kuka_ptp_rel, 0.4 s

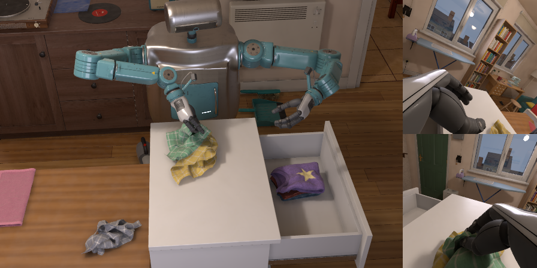R joints 131 31 -105 131 57 -60 127, 455 11 321, 10 52 -85, 100 -3 9, 0, tips 19 46 123, 22 55 127, 5 37 119. L joints 65 83 -39 106 136 -43 33, 509 277 412, 0 -95 -32, -100 0 0, 41, tips 15 -19 124, 15 -77 126, 4 -74 126. Torso joints 241. Base. Camera 1986 -29 1600, -76 2 -65, 5 100 -2

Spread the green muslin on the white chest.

R: PTP_REL {A1 -1.48, A2 -2.73, A3 -3.19, A4 -4.66, A5 5.25, A6 7.25, A7 -14.39}
L: PTP_REL {A1 -0.13, A2 0.20, A3 0.14, A4 -0.38, A5 0.56, A6 -0.34, A7 -0.59}
